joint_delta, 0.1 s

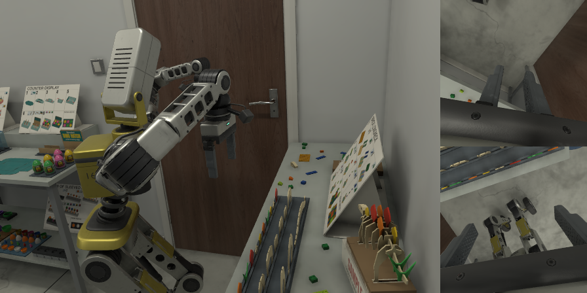R joints 136 59 -100 110 -57 110 -101, 340 -260 297, 0 0 -100, -41 -91 0, 110. L joints 13 114 16 120 126 -102 35, 279 345 265, 0 0 -100, 0 100 0, 29. Torso joints 324. Base. Camera 357 -1102 651, -2 94 -34, 100 -1 -10

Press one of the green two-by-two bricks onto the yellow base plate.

R500502500499499502498500 L496503502500502503500500 B509500454
